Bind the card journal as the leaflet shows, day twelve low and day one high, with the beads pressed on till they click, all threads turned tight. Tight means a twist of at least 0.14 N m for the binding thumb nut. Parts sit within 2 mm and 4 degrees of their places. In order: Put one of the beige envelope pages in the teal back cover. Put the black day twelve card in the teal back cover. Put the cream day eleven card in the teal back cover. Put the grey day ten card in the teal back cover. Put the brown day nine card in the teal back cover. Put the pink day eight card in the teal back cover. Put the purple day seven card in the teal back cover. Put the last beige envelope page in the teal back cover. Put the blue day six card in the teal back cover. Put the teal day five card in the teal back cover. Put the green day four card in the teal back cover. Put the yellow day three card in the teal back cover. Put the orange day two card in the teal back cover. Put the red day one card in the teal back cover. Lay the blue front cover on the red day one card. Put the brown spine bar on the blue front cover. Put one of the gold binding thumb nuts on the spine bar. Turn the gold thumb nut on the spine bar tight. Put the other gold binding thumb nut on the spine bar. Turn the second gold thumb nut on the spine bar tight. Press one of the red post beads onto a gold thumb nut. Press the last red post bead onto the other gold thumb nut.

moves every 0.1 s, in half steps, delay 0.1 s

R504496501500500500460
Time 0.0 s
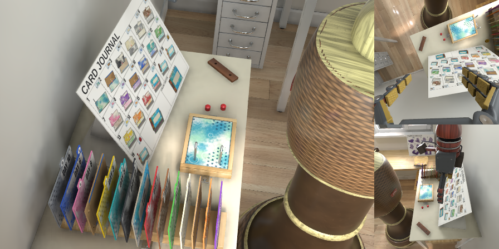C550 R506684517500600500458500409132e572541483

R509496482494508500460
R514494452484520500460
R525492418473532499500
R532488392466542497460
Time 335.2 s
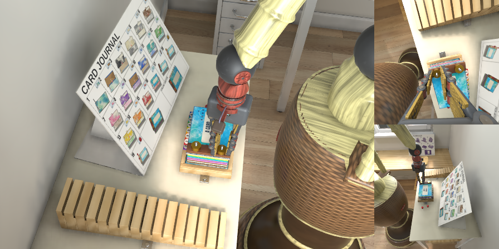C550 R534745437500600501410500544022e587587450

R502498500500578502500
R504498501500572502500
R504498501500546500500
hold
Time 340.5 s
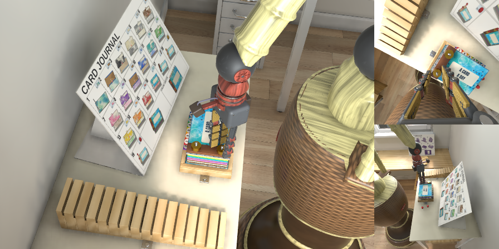C550 R534739437500600501456500590031e592585452

R494450546500456500500
R490454572500442500500
R485456589500442500500
R488468602500456498500
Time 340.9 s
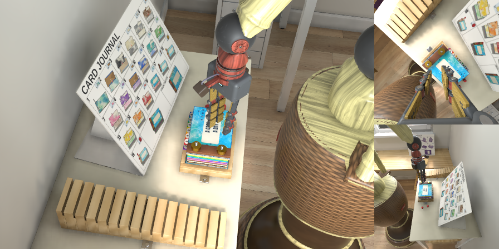C550 R532730450500600499427500568028e600581457

R489484609502474499500
R491504609502486500500
R493524608502490500500
R496548596502484500500
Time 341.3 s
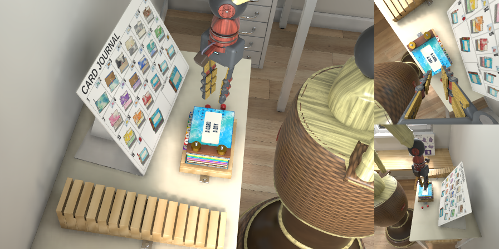C550 R529730473500600498418501557028e596582463

R496566581504476501500
R496580565504468501500
R498582549504464501500
R500566533504470501500
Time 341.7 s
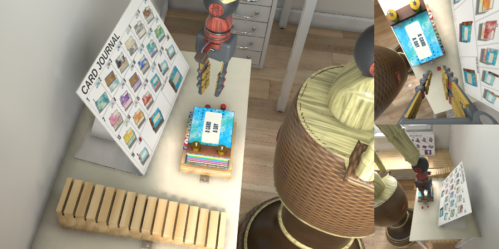C550 R528746487500600499408501539028e582589471

R501544521503480503500
R502522509501490502500
hold
hold
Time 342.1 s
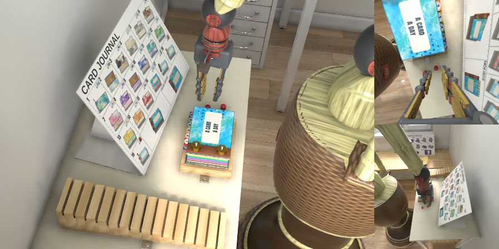C550 R528752490500600499405500530028e577592473

hold
hold
hold
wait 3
R504512501
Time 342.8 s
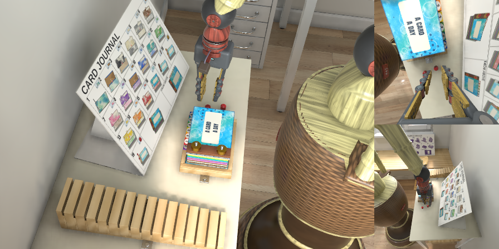C550 R528752490500600500405500530028e577592473

R504530501
R504542501
R502540500
R504534499
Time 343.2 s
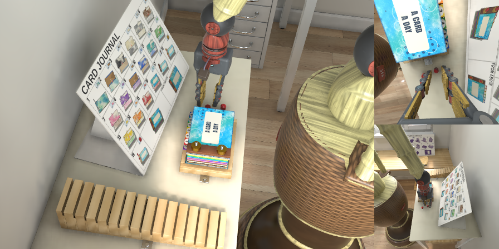C550 R528760490500600500405500530028e571597475

R504526499
R502512500
R504502501
hold
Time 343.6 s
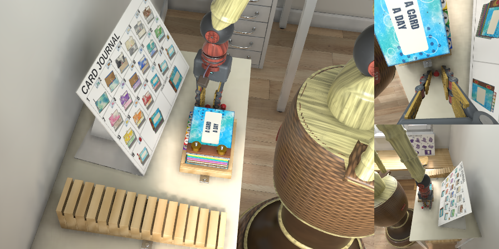C550 R528764489500600500405500530028e568600476

hold
R502498500500500500472
hold
hold
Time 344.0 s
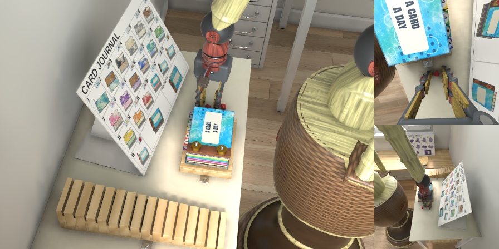C550 R528764489500600500405500530028e568600476

hold
hold
hold
hold
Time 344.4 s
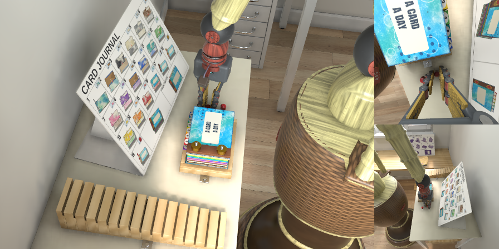C550 R528764489500600500405500530014e568600476

hold
hold
hold
R502476500
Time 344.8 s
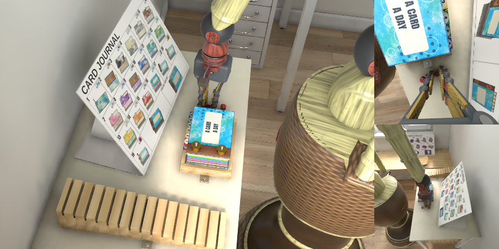C550 R528764489500600500405500530014e568600476

R502456500
R502440500
R501434496
R498420485500496500500
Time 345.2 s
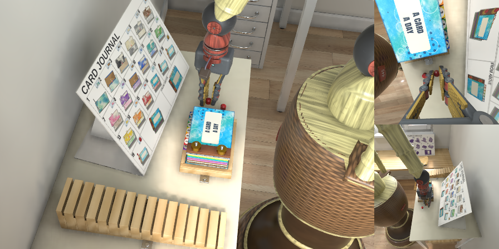C550 R528754489499600500405499530014e576593473

R493412469500490498500
R492422444499482498500
R487440420498476500500
R484460401498470500500
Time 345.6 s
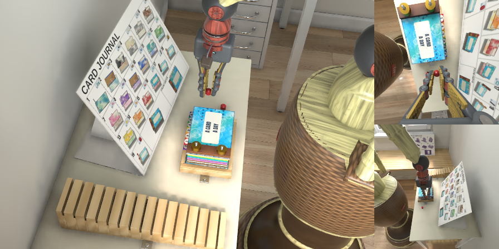C550 R526738478499600501402499519014e588585465

R480470392498468500500
R479476387498466500500
R479480387496464499500
R484484395496466499500
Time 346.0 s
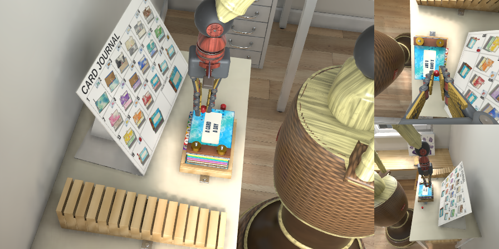C550 R521733455500600502400500494014e589584457

R485488407496472499500
R491496432496480501500
R494504457496488501500
R499504481
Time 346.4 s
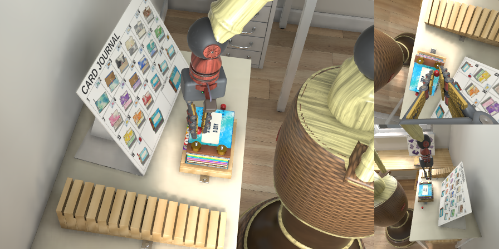C550 R519732440500600500402500479014e587585453

hold
hold
hold
hold
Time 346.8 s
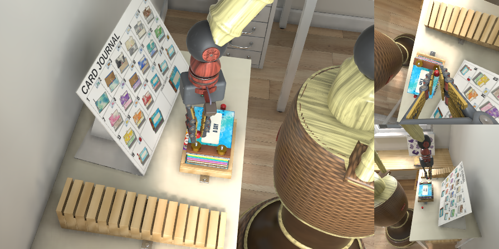C550 R518733439500600499402500479014e586585453

hold
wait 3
R502514500502498500500
R501530502504498499500
R501534502
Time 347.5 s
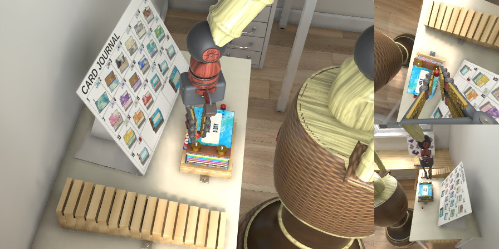C550 R518735439500600500402500478014e583586452

R501526502
R504520501
R504516501
R502514500
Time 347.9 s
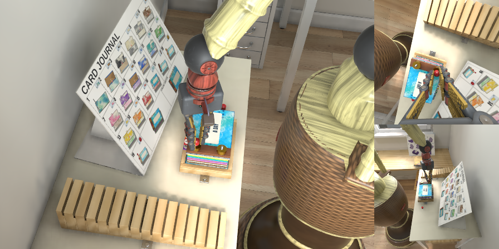C550 R518741440501600501402501478014e579589451

R502512500
R502514500
R502510500
R502502500
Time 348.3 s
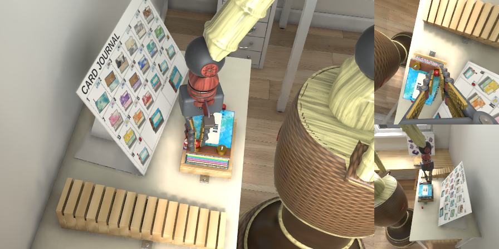C550 R518742440500600501402501478014e579589451

R502492500
hold
R502490500
hold
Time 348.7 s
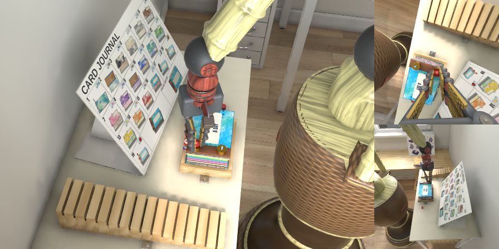C550 R518742440501600501402501478013e579589451

hold
hold
R502496500
R502498500500500500510
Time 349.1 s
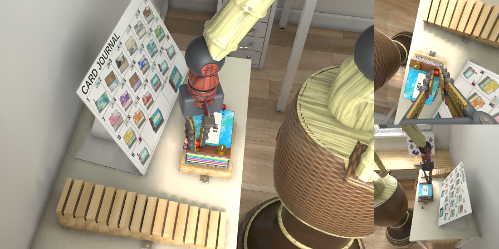C550 R518742440500600501402501478013e580589451

hold
hold
hold
hold
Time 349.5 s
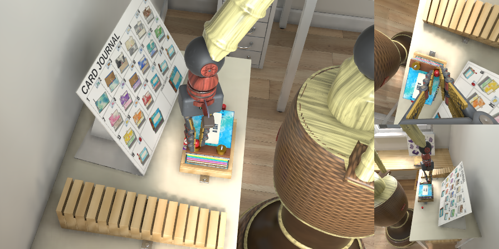C550 R518742440500600501402501478020e579589451

hold
hold
hold
R502474500500500500504
R503452505
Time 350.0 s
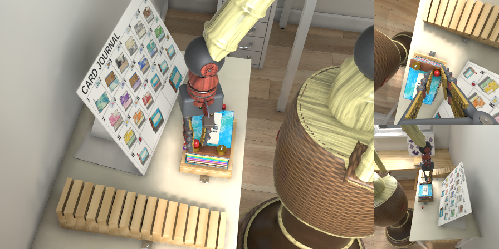C550 R518740440501600502402501478024e580588451

R508450527
R517462554
R523462580
R527454598
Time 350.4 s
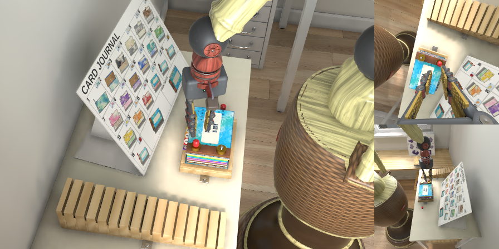C550 R521731449500600501402500478028e589584456

R532458607500500500500
R537472606
R540500601
R544526596502500500500
